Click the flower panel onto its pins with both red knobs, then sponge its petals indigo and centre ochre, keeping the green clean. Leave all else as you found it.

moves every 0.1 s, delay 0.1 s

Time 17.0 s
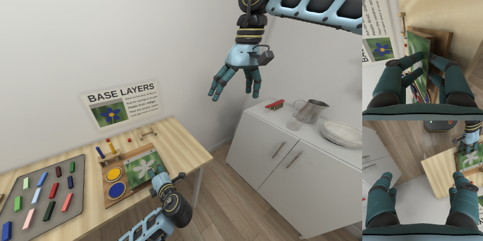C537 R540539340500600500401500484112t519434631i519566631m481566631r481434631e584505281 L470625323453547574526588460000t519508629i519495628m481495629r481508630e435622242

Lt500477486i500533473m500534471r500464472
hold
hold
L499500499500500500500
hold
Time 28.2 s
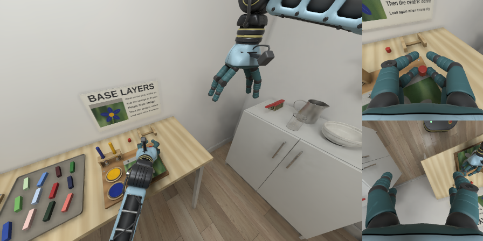C537 R540539340500600500401500484112t519434631i519566631m481566631r481434631e584505281 L460614353488537592599500512013t519514631i519486631m481485631r481515631e450623233

L499507499
L499507499m500509497
L500506499
L500504499
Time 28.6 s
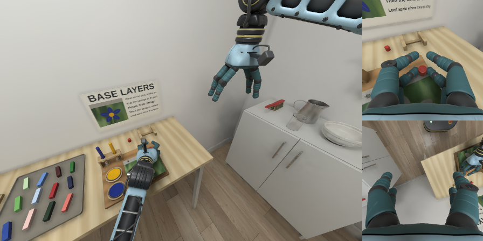C537 R540539340500600500401500484112t519434631i519566631m481566631r481434631e584505281 L460617353488537592599500512013t519514631i519486631m481485631r481515631e450623232

hold
L499501499
hold
Lr500490496
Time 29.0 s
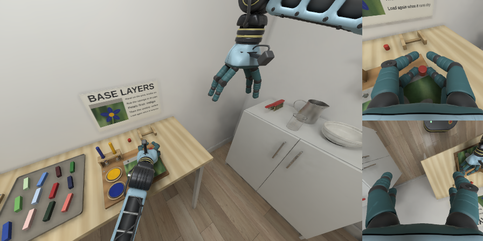C537 R540539340500600500401500484112t519434631i519566631m481566631r481434631e584505281 L460618353488537592599500512013t519514631i519486631m481485631r481515631e450623232

hold
Lt500503500i500497500m500507497r500493497
Lt500507500i500493500m500502497r500498497
Lm500501497r500499497
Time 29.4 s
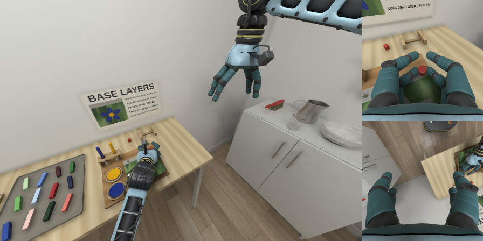C537 R540539340500600500401500484112t519434631i519566631m481566631r481434631e584505281 L460618353488537592599500512013t519515631i519485631m481485631r481515631e450623232

Lm500500498r500499498
Lm500499499r500500499
Lm500499500
Lm500498500r500501500
